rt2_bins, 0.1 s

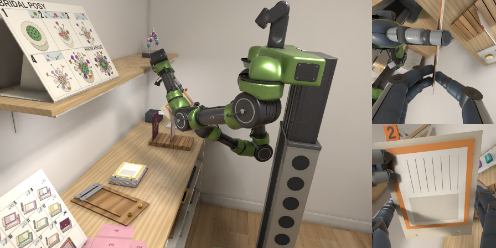R 461 -293 313, 62 -79 -4, -52 -37 -77, 126, tips 0 -73 145, 12 72 146, -12 72 146. L 454 -299 398, -55 -27 -79, 56 -82 -11, 0, tips 0 8 145, 12 -8 147, -12 -8 146. Base. Camera 155 1094 760, 17 -92 -36, -98 -20 6

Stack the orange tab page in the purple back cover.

0 128 128 128 128 128 128 27 128 128 128 128 128 128 128 128 128 131 130 133 128 128 128 255 128 133 130 128 123 130 128 123 130 128 128 128
